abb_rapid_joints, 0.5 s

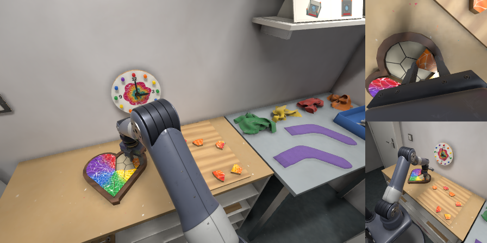R joints -18 54 67 0 60 58, 585 168 43, -1 0 -100, -65 -76 1, 46. Torso joints 472. Base. Camera 23 125 709, 73 -26 -63, -34 -94 0
MoveAbsJ [-17.6,54.2,66.5,0.1,59.6,58.1], vmax, fine, tool0;
g_MoveTo 46.3;
Set_torso [472.3];
Set_base [0.0,0.0,0.0];

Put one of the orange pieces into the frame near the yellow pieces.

MoveAbsJ [-17.6,53.9,67.5,0.1,58.8,58.0], vmax, fine, tool0;
g_MoveTo 36.9;
Set_base [0.0,-0.1,0.0];
